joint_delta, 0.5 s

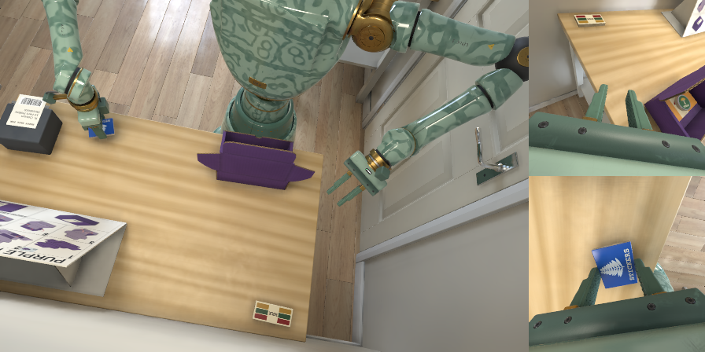R joints 83 60 -97 96 -124 86 -116, 471 -353 34, 0 0 -100, -79 -62 0, 54. L joints 9 107 -42 133 -15 -12 112, 404 341 129, 68 -38 -62, -40 -91 12, 30. Torso joints 338. Base. Camera 790 190 948, -39 -5 -92, -40 91 13

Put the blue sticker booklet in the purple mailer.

R546468516646450594677497 B500500500
